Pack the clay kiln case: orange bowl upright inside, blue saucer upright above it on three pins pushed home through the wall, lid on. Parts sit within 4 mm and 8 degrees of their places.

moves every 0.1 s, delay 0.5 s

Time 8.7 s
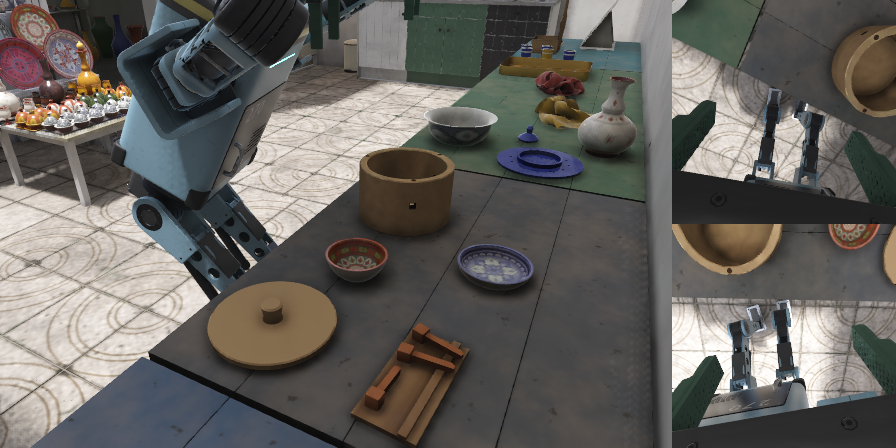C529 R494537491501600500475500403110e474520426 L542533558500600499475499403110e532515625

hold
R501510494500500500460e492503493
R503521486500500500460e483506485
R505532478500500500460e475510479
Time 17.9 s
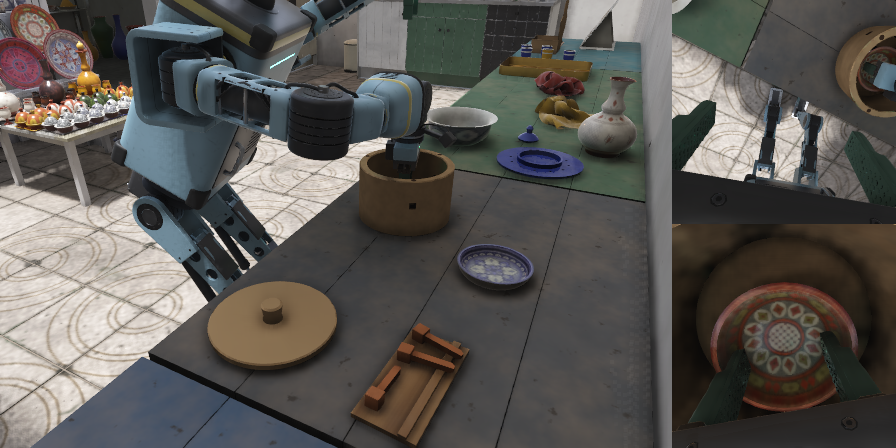C529 R536620497500600500475500403060e492559434 L542533559500600500475500403110e532515626

R498460476500504500500
R497472461500506500500
R497488450500507500500
R497497445500508500500
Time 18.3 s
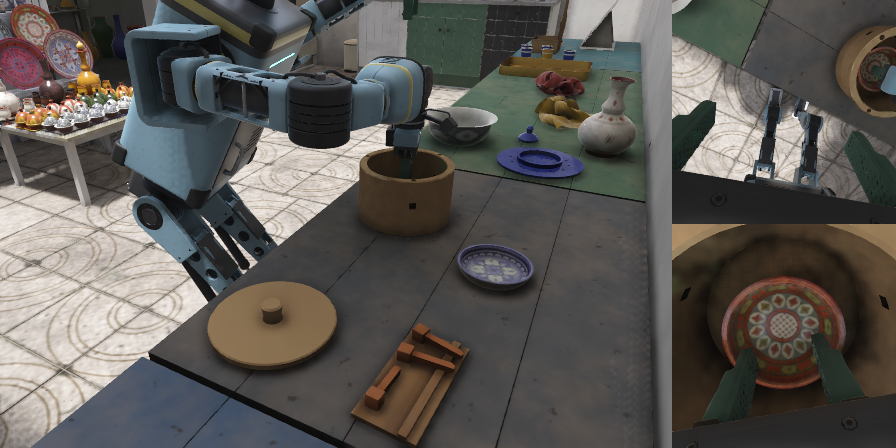C529 R536607497500600500476500403040e492552434 L542533559500600500475500403110e532514626

R497500444500508500500e468500475
R497502444500508500500e467500477
R496504445500508500500
R496508445499508500500
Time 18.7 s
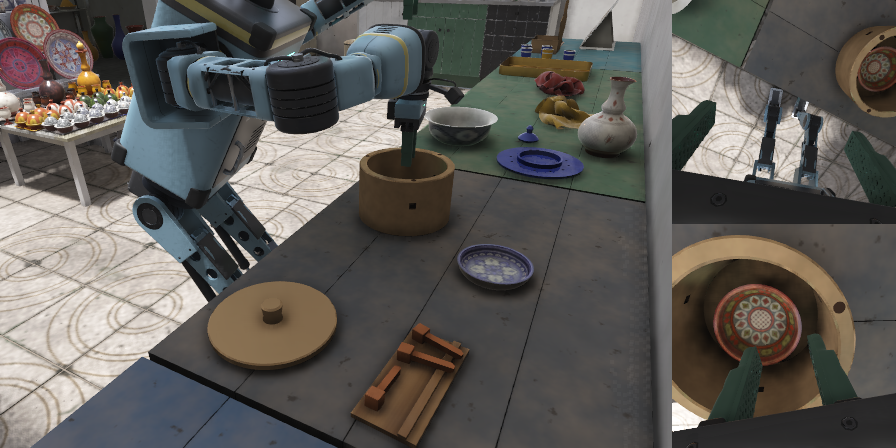C529 R535594482500600500468500405040e483547425 L542533559500600500475500403110e532514626

R497514446499508501500
R497517447500508501500
R497518447500507500500
R496518448499507500500
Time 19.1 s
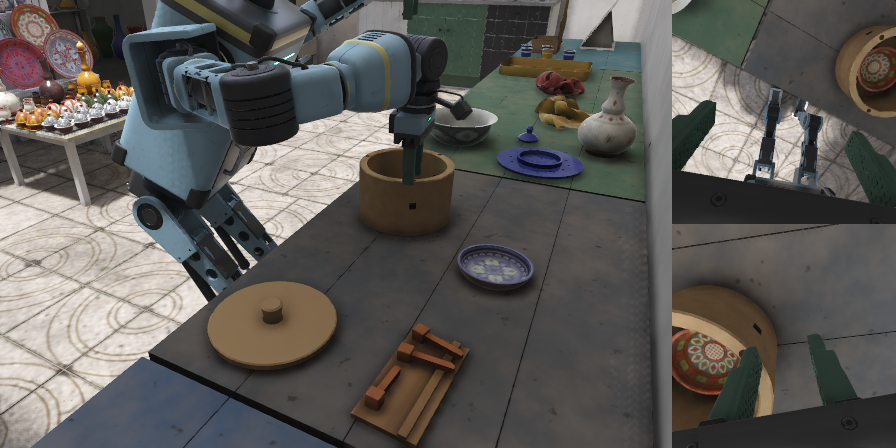C529 R533595458501600501457501410040e469547415 L542533559500600500475500403110e532514626

R496518448499508500500e484503494
R497519448500508500500
R497518447500508499500
R497518449499507500500
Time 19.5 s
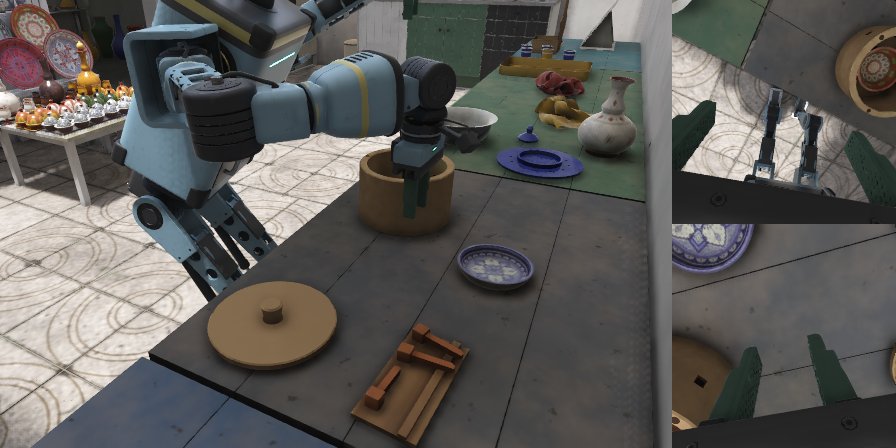C529 R531602434500600501447500415040e458551411 L542533559500600500475500403110e532515626

R497517450499507500500
R497516459500506500500
R498514472500504500500
R499511485499502500500
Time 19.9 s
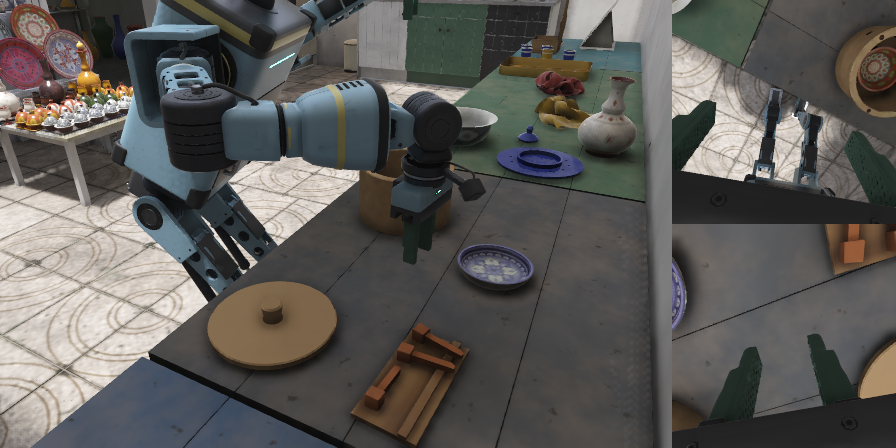C529 R529610412500600501437500422040e453553409 L542533559500600500475500403110e532515626

R500505494
hold
hold
hold
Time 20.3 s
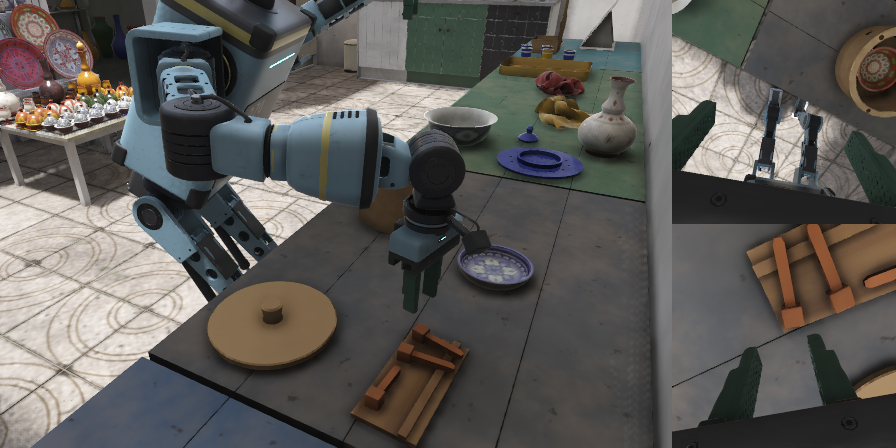C529 R528617394500600501431500428040e453556409 L542533559500600500475500403110e532515626

hold
R500511500500501500491
R500521500
R500525500
R501520500
R500512501
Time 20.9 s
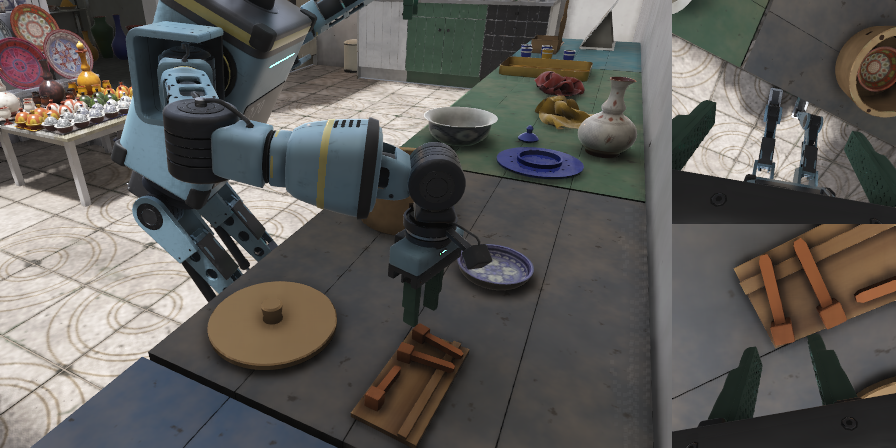C529 R528618393500600500430500428040e453556409 L542533559500600500475500403110e532515626

hold
hold
R500499500500500499469
hold
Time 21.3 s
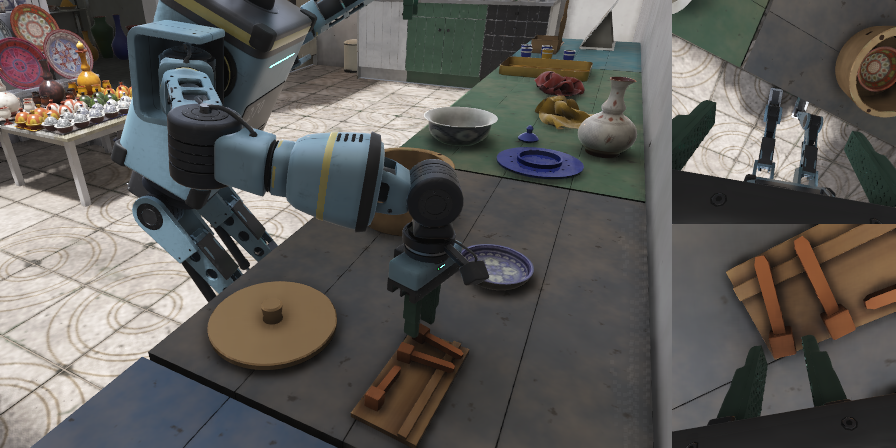C529 R528626393499600500430500429031e454560409 L542533559500600500475500403110e532515626

hold
hold
hold
hold
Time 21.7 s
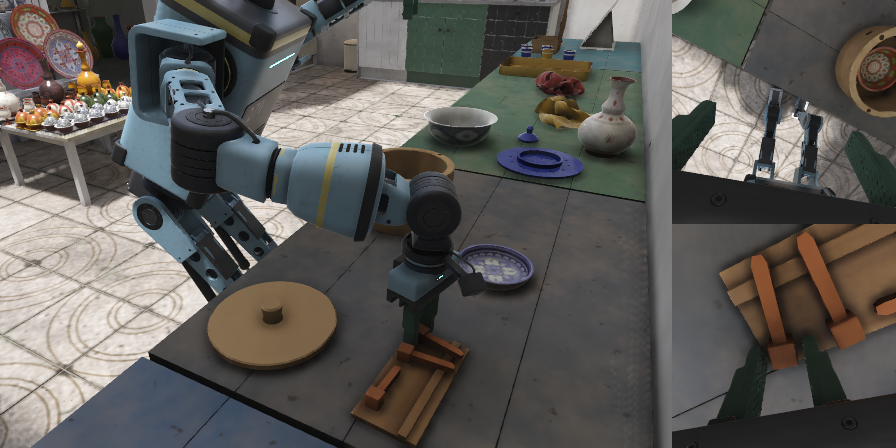C529 R528628393500600500430500429031e454560409 L542533559500600500475500403110e532515626

hold
hold
R501500500
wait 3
R500488500
R501475502500501500500e498488499
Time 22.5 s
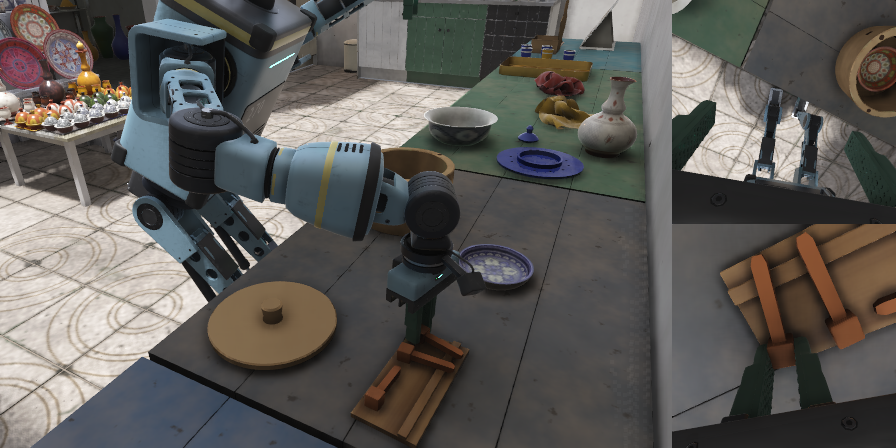C529 R528628393500600500430500429019e454560409 L542533559500600500475500403110e532515626

R504467510500504500500
R509467520500507501500
R515476533500511501500
R521485543500514500500
R522490548500515500500
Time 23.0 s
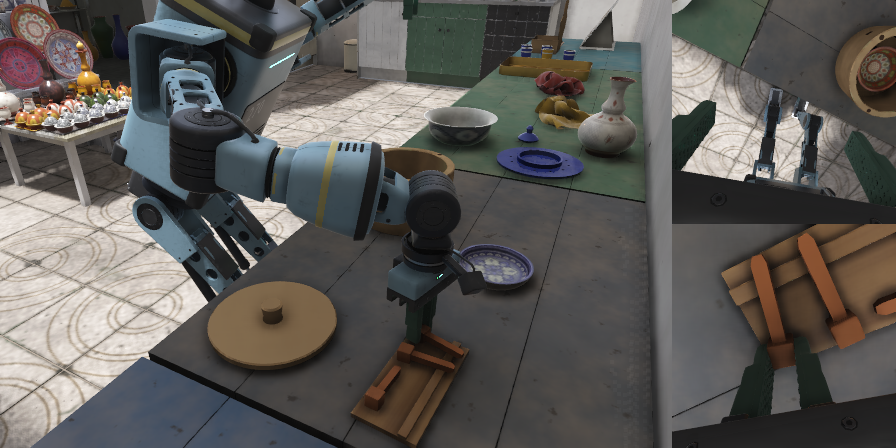C529 R528624393501600500430500429019e453558409 L542533559500600500475500403110e532514626

R522490550500516500500
R523490550500516500500e526494512
R523491549500516499500e526493513
R522490548500516499500
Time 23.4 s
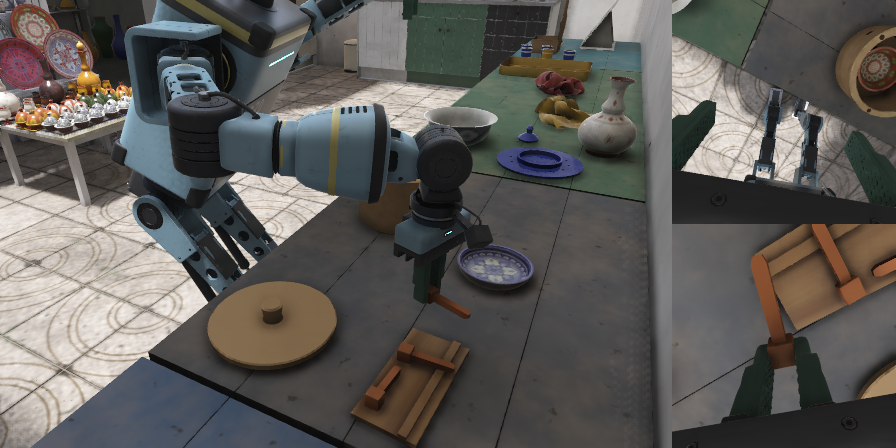C529 R533613404500600500421500439019e458554410 L542533559500600500475500403110e532514626

R522490549500517500500
R522490549500517500500
R523491549500516499500
R523490549501516499500
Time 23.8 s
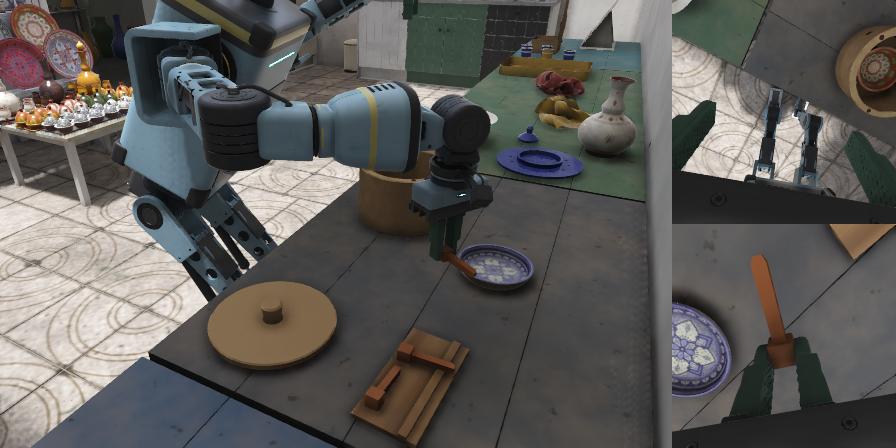C529 R543609425500600500409499458019e469552415 L542533559500600500475500403110e532515626

R522490548500516500500
R522490548500516500500
R522491549500516499500e528491534
R522491549500516499500
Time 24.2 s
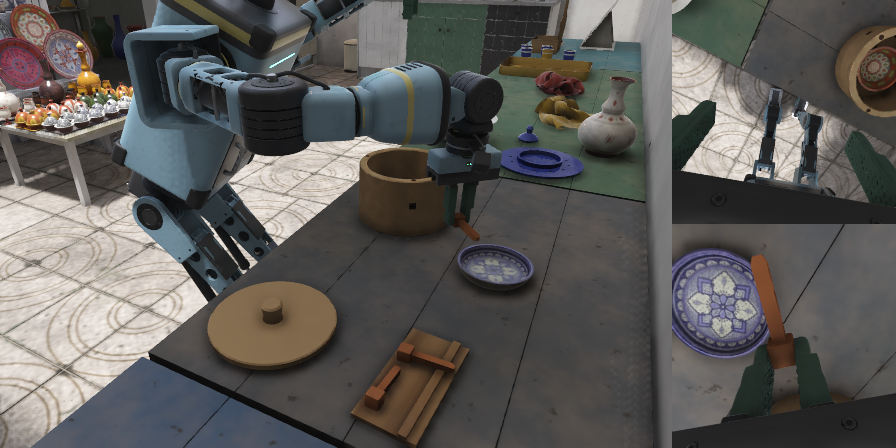C529 R553604446500600499402500482019e481551424 L542533559500600500475500403110e532515626

R523490549500516499500
R522491549500516500500
R522490548500516500500
R521490546500515499500
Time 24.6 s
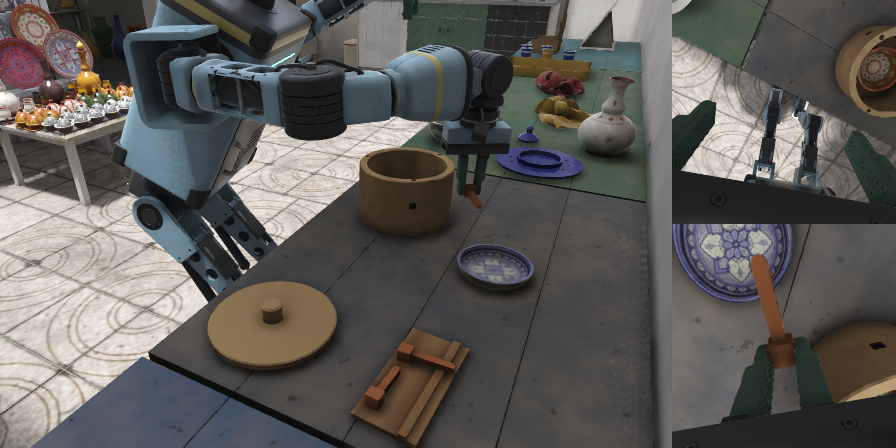C529 R563600467500600500400500506019e494549437 L542533559500600500475500403110e532514626

R520491543500514499500
R516493535500511499500
R511495525500508499500
R506497512
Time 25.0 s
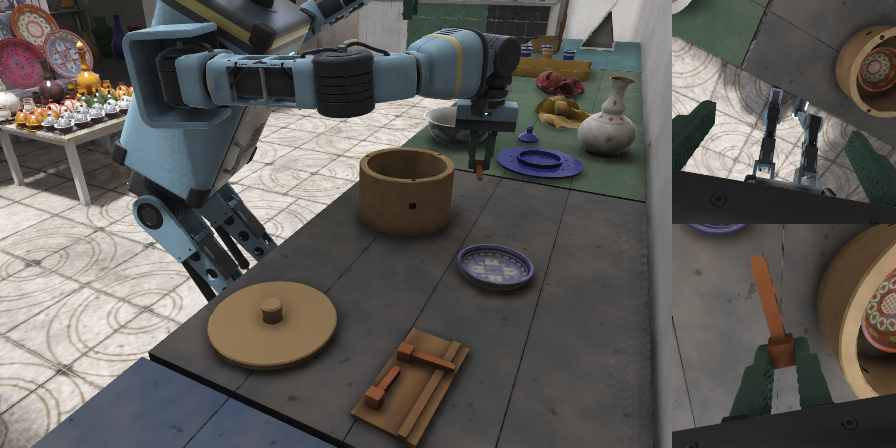C529 R573596488499600500404499530019e505546456 L542533559500600500475500403110e532514626

R502499503500501500500
hold
hold
R499509506500506500500
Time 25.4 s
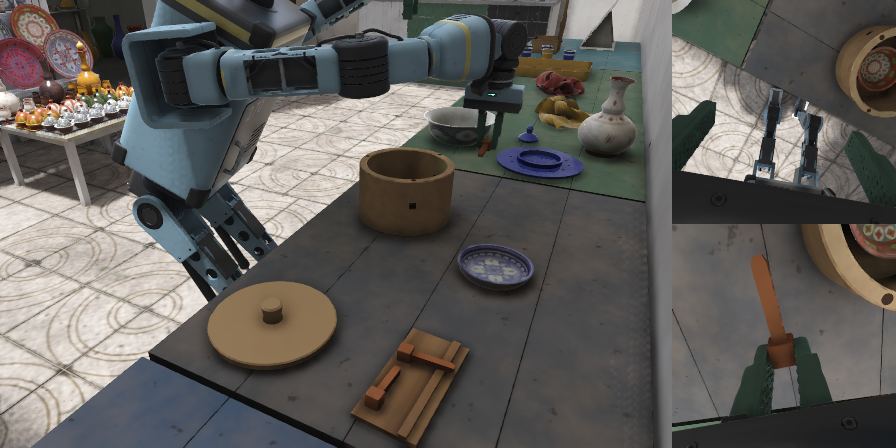C529 R580593505500600500412500547019e510545475 L542533559500600500475500403110e532514626

R497520514500514500500
R495531522500521500500
R494536526500525500500
R493537528500525500500
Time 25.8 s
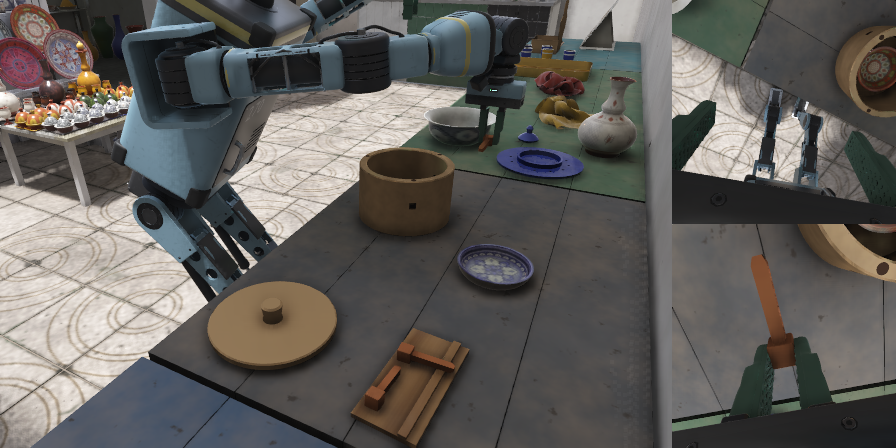C529 R581592506500600500413500549019e511544477 L542533559500600500475500403110e532514626

R492532523500523499500
R490522512500515499500
R487511501500507500500
R487503494500503500500
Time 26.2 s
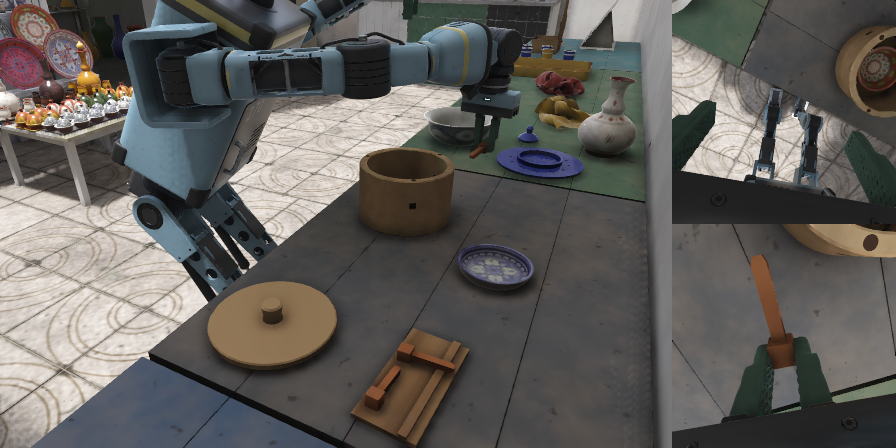C529 R580602513500600500427500568019e511550480 L542533559500600500475500403110e532514626

R487501492
R484500490
R480499488
R477499487
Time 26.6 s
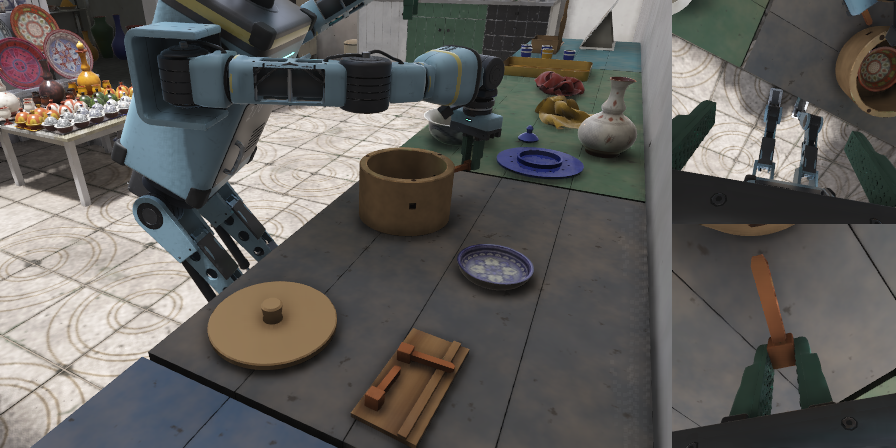C529 R576614521500600500448500585019e511556478 L542533559500600500475500403110e532514626

R478499488
R482499490
R487499494
R493499498500500501500
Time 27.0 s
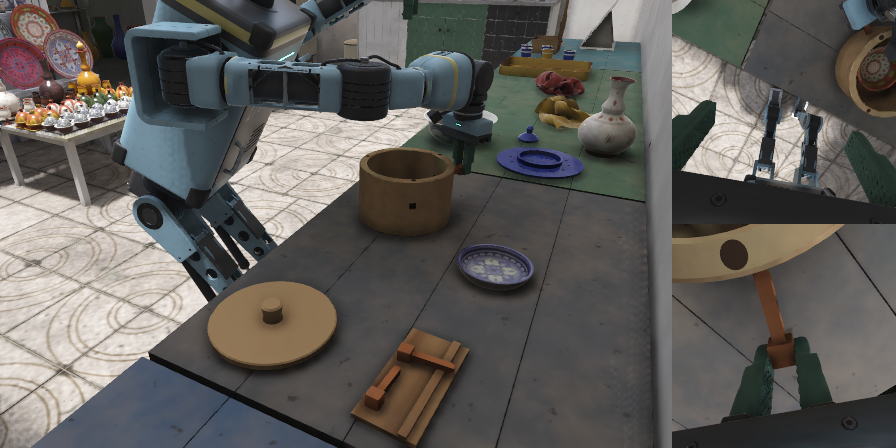C529 R570614517501600500449501586019e509555467 L542533559500600500475500403110e532514626

R497499500
hold
hold
R499499501500500501521
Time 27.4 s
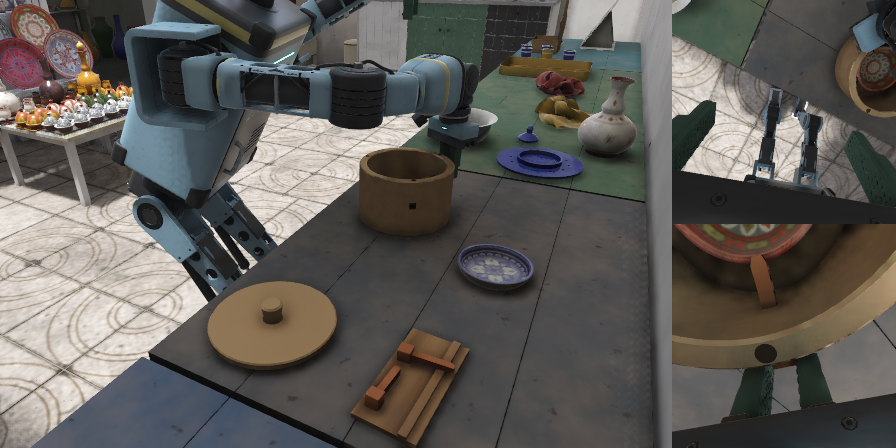C529 R562614512501600500449501586019e506555458 L542533559500600500475500403110e532514626

hold
R500499501
hold
R502498500
R505490502
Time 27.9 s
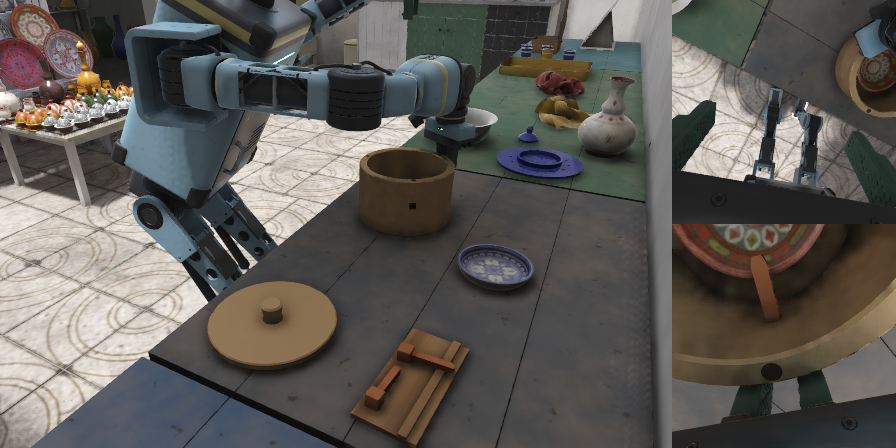C529 R561614511500600500449500586019e506555458 L542533559500600500475500403110e532514626

R508478504
R506465503500501500500
R502458498500503500500
R495464481500510500500
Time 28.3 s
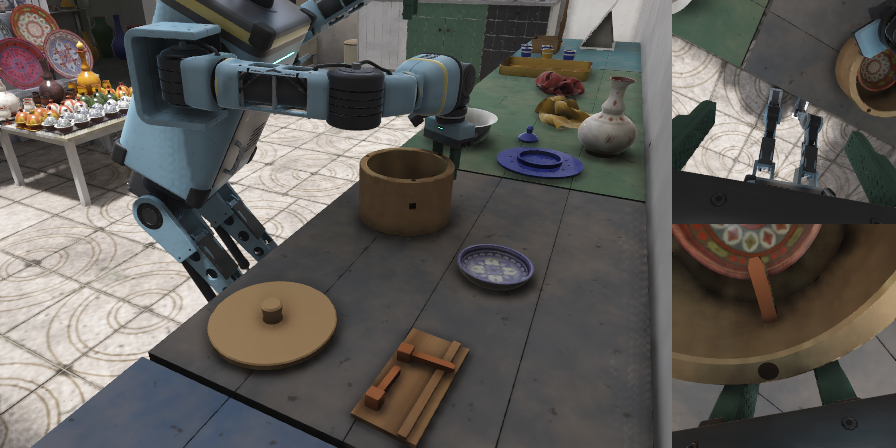C529 R560614512500600500449500586040e506555458 L542533559500600500475500403110e532514626

R488478463500518500500
R484490452500523500500e480492458
R482497450500525500500
R482500449500526500500
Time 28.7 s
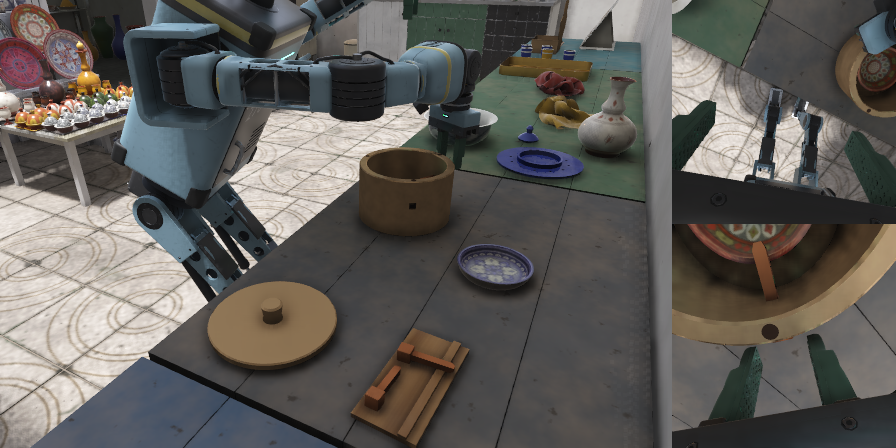C529 R563603513500600500450500587040e507548460 L542533559500600500475500403110e532514626

R483500449500526500500
R483501449500525500500
R482501450500525501500
R482501449500525501500
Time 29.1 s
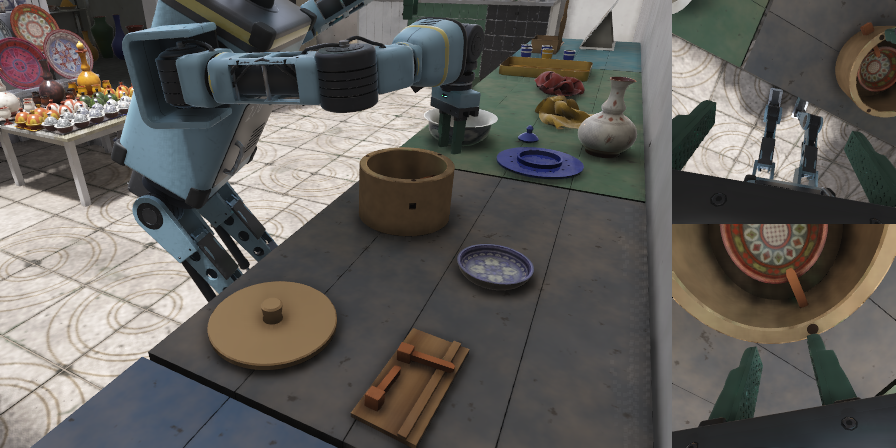C529 R557594497500600500475500597040e499545444 L542533559500600500475500403110e532515626

R483502450499525500500
R483505450499525500500e469500476
R483508450500525500500e468500478
R483509450500525500500
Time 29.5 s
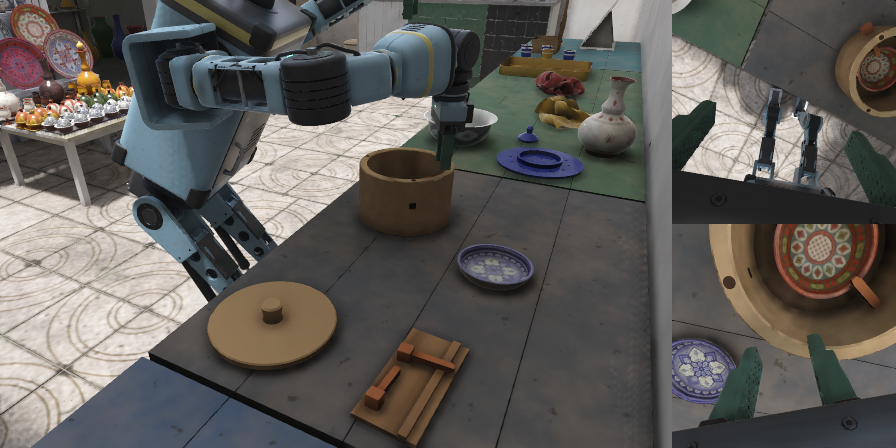C529 R550594475501600500514500599040e486546428 L542533559500600500475500403110e532515626

R483511451500525500500
R483512451500525500500
R483510450500525500500
R483510450499525501500
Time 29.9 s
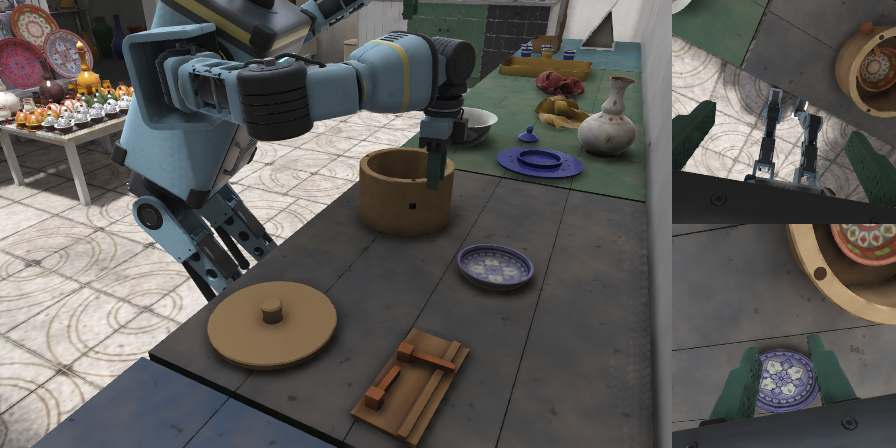C529 R542596454500600500550500587040e472546417 L542533559500600500475500403110e532515626

R483511450499525501500
R483511450500525500500
R483511451500525500500
R483511451499524500500
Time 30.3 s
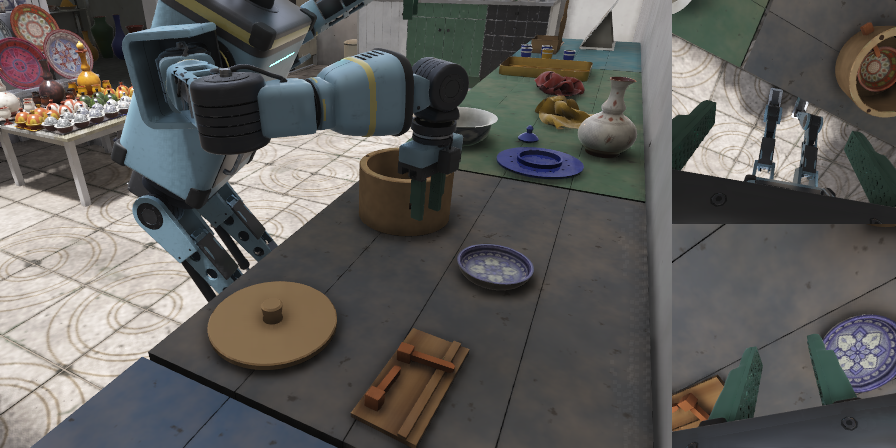C529 R534600432500600501578499562040e458549411 L542533559500600500475500403110e532514626

R483510450499524500500e486500496
R483510450499525500500e487500498
R483510451499525500500e490502499
R483511451500525500500
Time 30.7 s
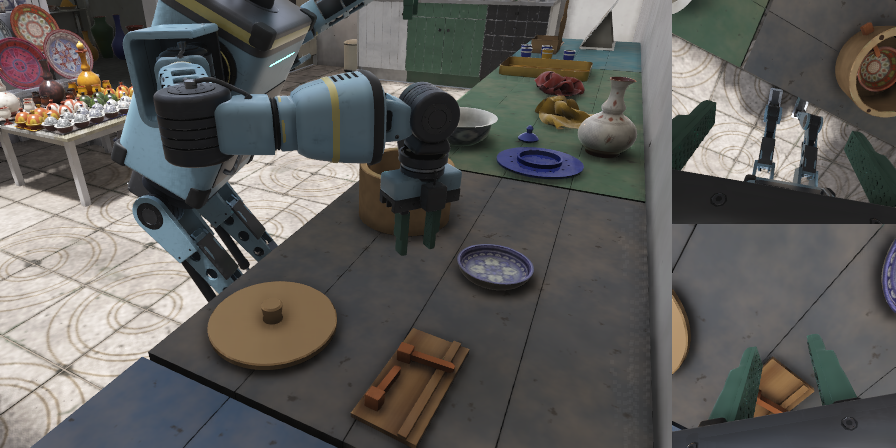C529 R526605411500600501596500529040e449552408 L542533559500600500475500403110e532514626

R482513451500525500500
R485509453499523499500
R486509457499521500500
R489510468499516500500
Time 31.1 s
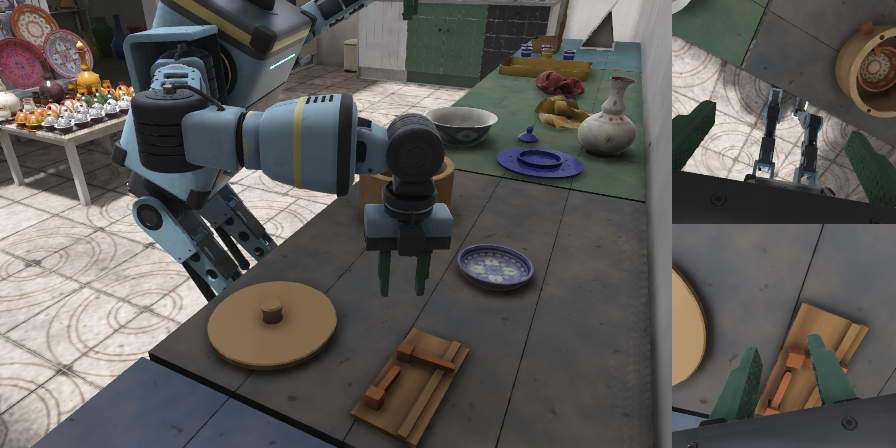C529 R519609389500600500600500492040e444552406 L542533559500600500475500403110e532514626

R493511480499510500500
R497507491499505500500
hold
hold
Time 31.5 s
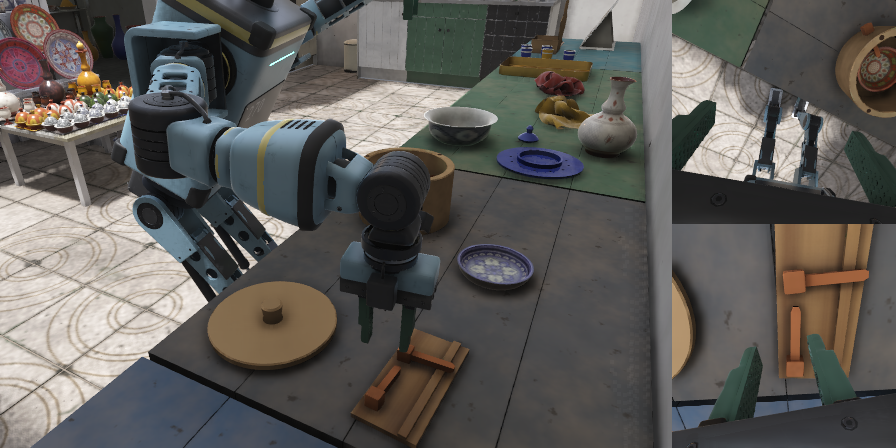C529 R511614369500600501590500457040e445554407 L542533559500600500475500403110e532514626

hold
R501512501500500500491
R502523502
R502527502
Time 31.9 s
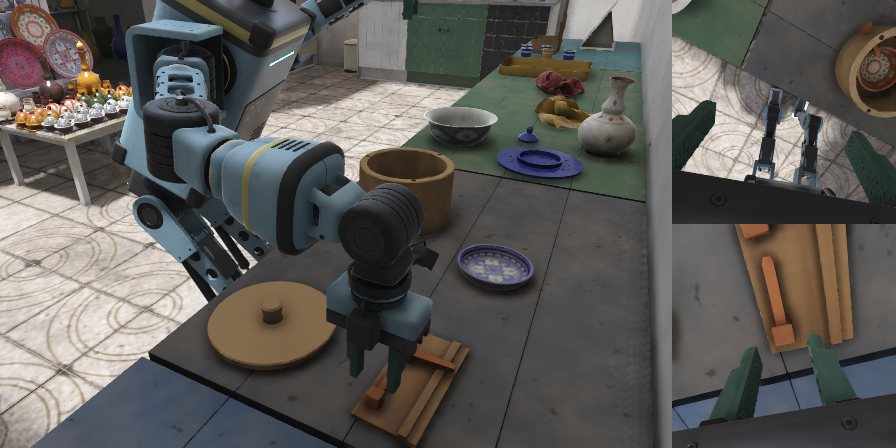C529 R509618361500600500584500445040e447555407 L542533559500600500475500403110e532514626

R500523500
R500513500500501500500
R500504500
R500501501500500500469
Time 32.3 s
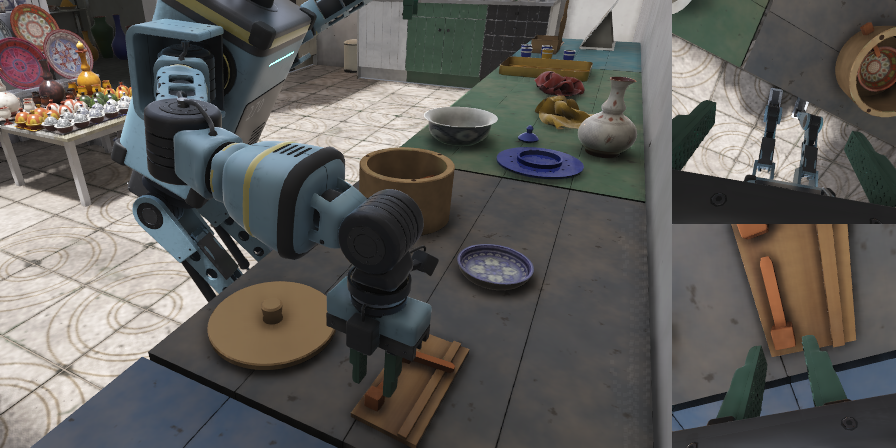C529 R509623362500600500584500445031e448557408 L542533559500600500475500403110e532514626

R500501500
hold
hold
hold
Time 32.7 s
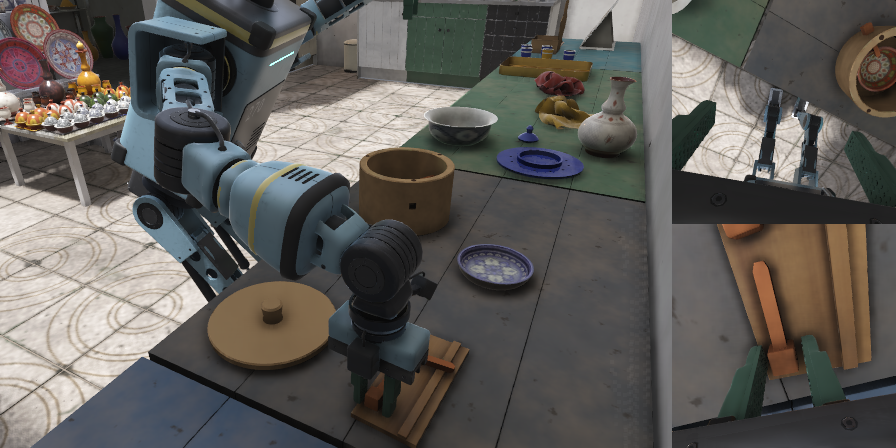C529 R509629362500600500583500444029e449560408 L542533559500600500475500403110e532514626

hold
R500490500
R500477501
R501466506500498500500
R502462513500495500500
R504469528500490500500
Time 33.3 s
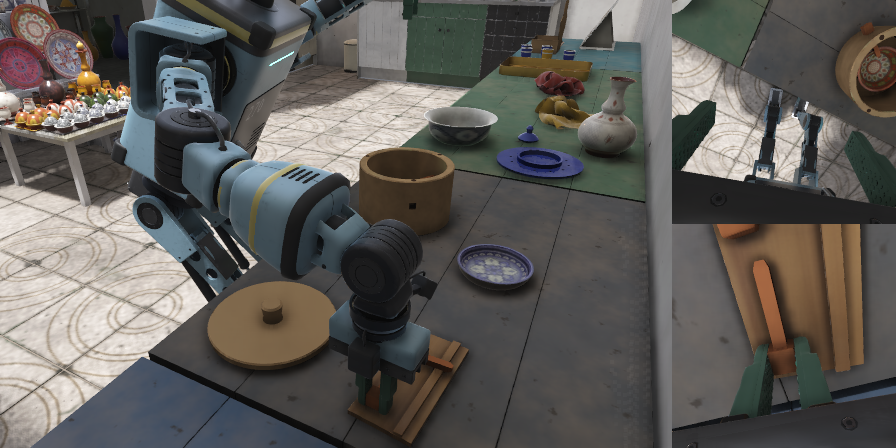C529 R509629362500600500583500445019e449560408 L542533559500600500475500403110e532514626

R506480542501485500500e481490496
R507487549501483500500
R508488551501483500500
R508487551501483500500
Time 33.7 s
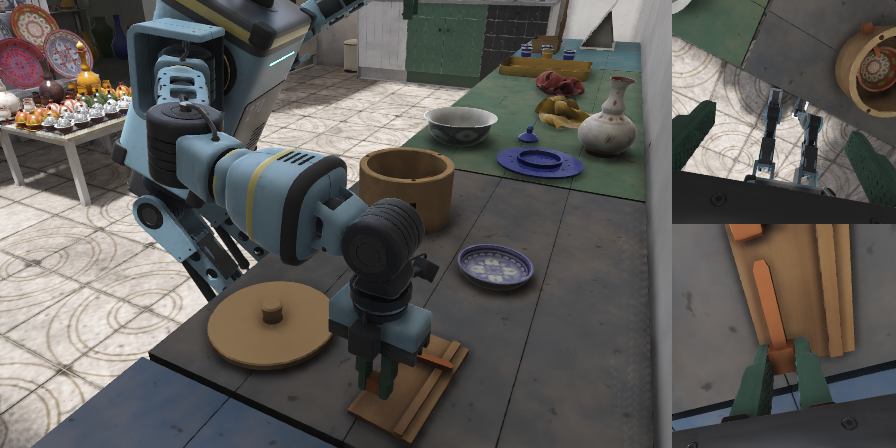C529 R509618363500600500584500446019e445555407 L542533559500600500475500403110e532514626

R508488551501482501500
R508489550501482500500
R508489550501483500500
R507488550501483500500e508493501
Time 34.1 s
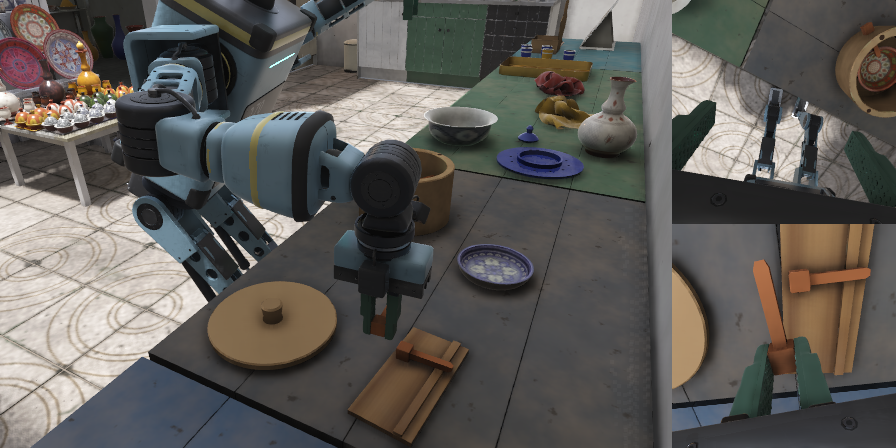C529 R512610381500600499594499466019e438552406 L542533559500600500475500403110e532515626

R508487550501482500500
R508487550500483500500
R507489550500483501500
R508488550501483500500
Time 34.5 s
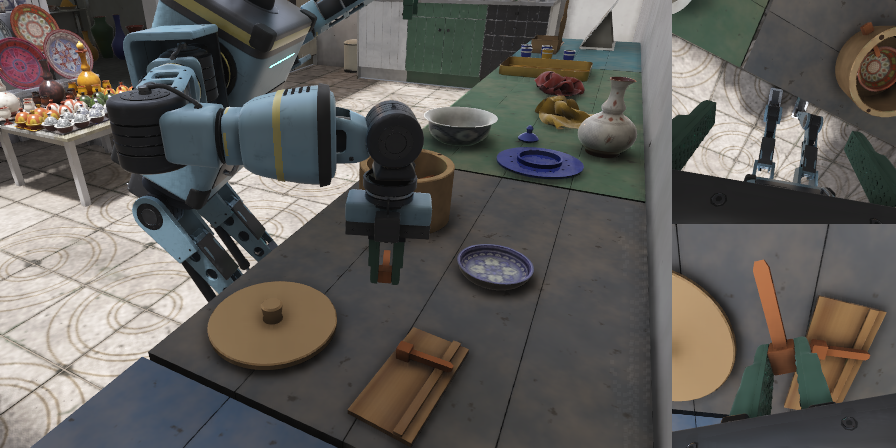C529 R516604402500600500600500491019e439551406 L542533559500600500475500403110e532515626

R508488549501483500500
R507489547501483500500
R506490543500485500500
R505492533500488500500e520491508
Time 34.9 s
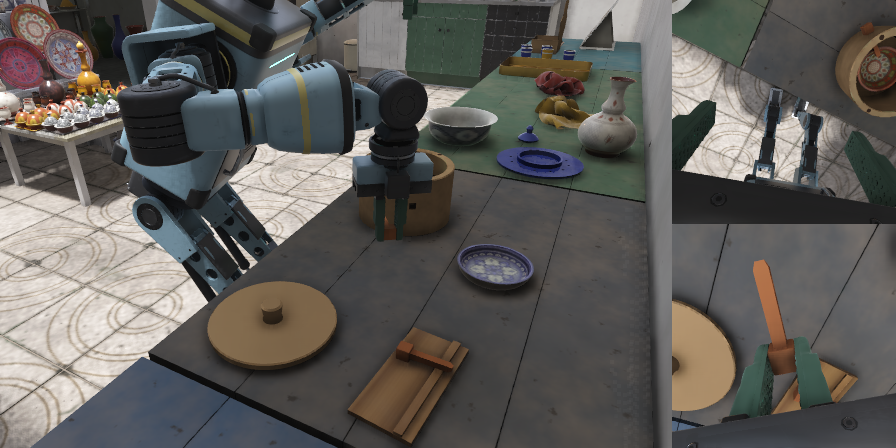C529 R519599424500600499599500517019e445549407 L542533559500600500475500403110e532515626

R504494524500492500500e516493507
R502496513501496500500
hold
hold
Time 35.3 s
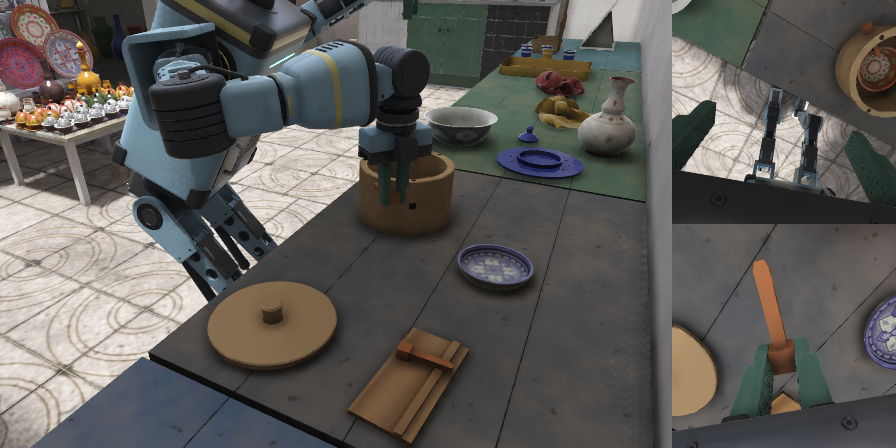C529 R522594445500600500591500542019e456547410 L542533559500600500475500403110e532515626

hold
R505510497500507500500
R512521495500514500500
R518532493500521500500
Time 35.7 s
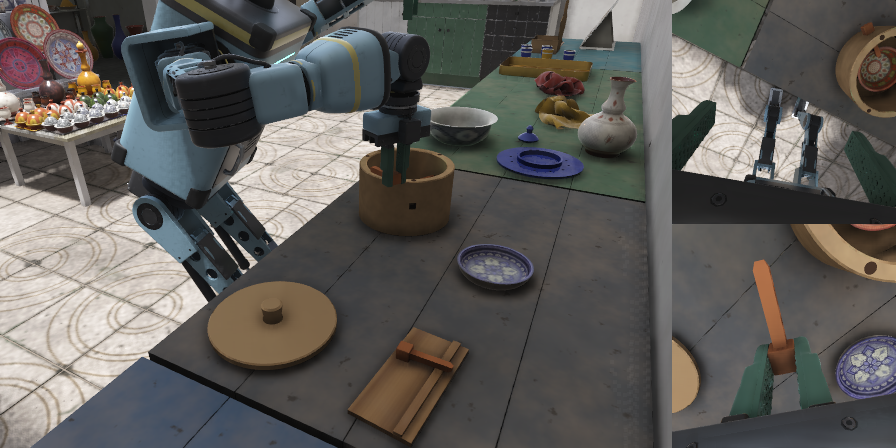C529 R524592454500600500586500551019e460545411 L542533559500600500475500403110e532515626

R522538492499526500500
R522538493499526500500
R519533496500522499500
R512521503500515499500
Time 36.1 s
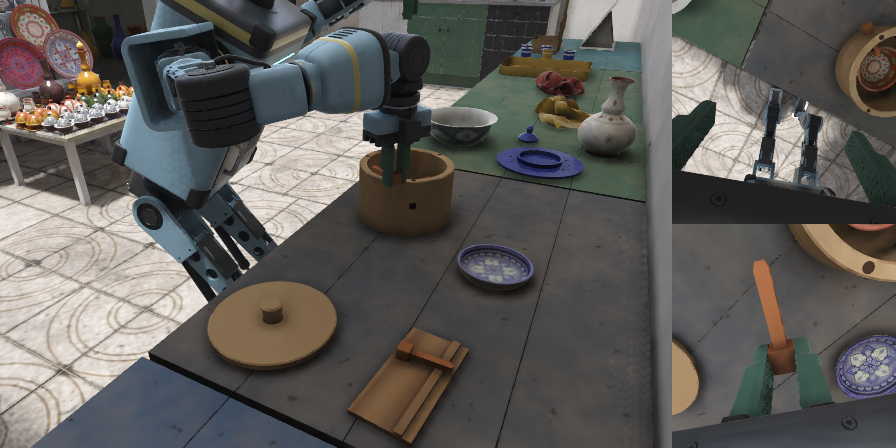C529 R525595453500600500590500544019e461547412 L542533559500600500475500403110e532515626

R505509511500507500500e509500505
R501502514
R500500516
R500500519
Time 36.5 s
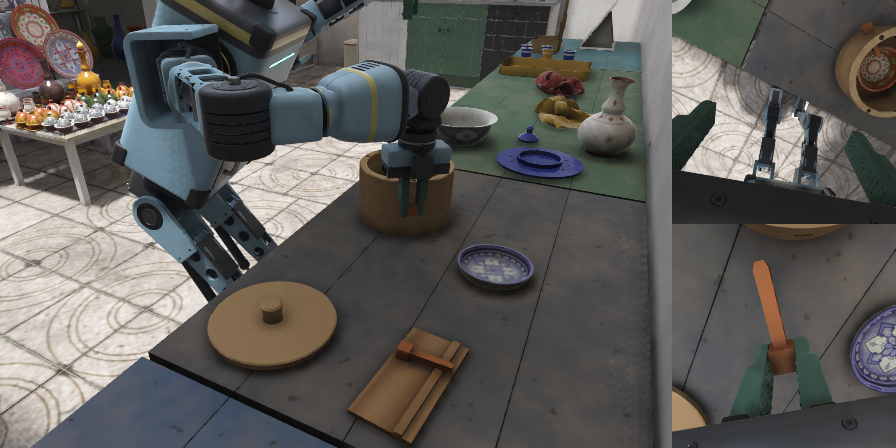C529 R534610450499600500599501510019e467553414 L542533559500600500475500403110e532515626

R500500523
R500499526
R499499530501500500500
R499499526
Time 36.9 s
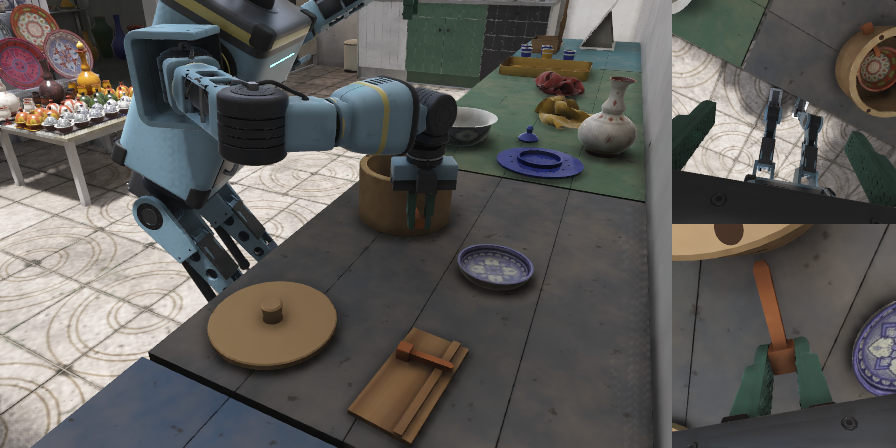C529 R536614454500600500600500500019e470553416 L542533559500600500475500403110e532515626

R499499518
R500499510
hold
hold
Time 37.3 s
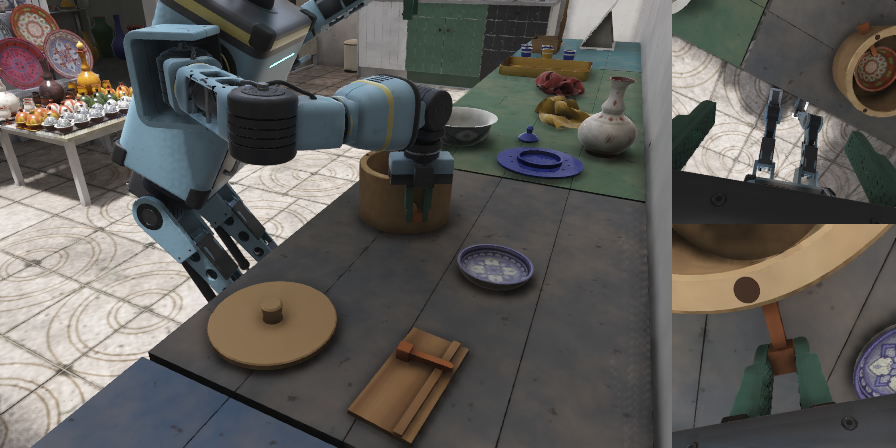C529 R536614462500600500600500499019e475554419 L542533558500600500475500403110e532515626

R499499504
hold
R500500503503499500500
R500502503506499500500
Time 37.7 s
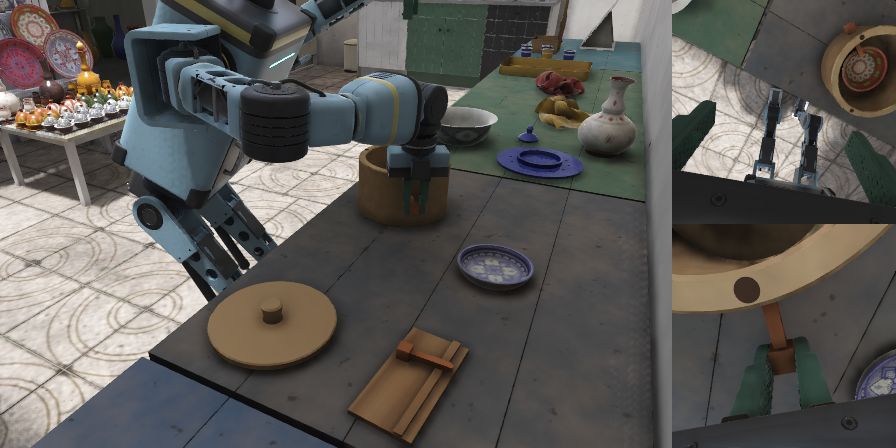C529 R536614468500600500600500499019e476554420 L542533559500600500475500403110e532515626

R500502502506500500500
R500501502505500500500
R500500504
R500500507
R500499506
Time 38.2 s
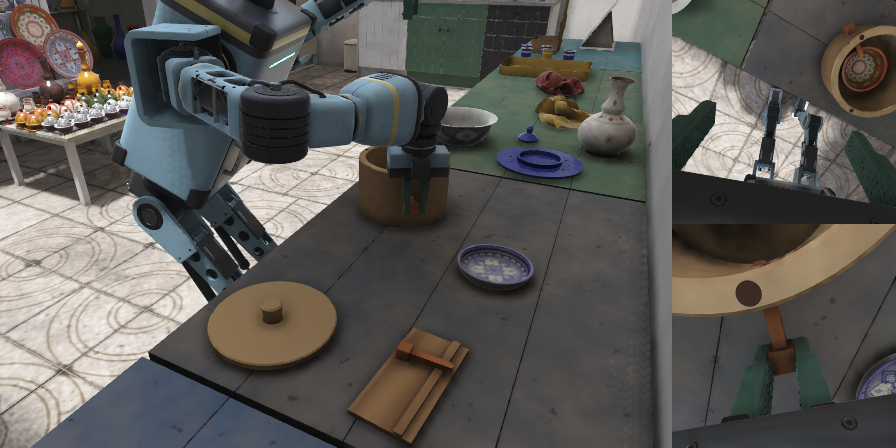C529 R537615469500600504600500500019e476555420 L542533559500600500475500403110e532515626

hold
hold
R500499507
R499499514
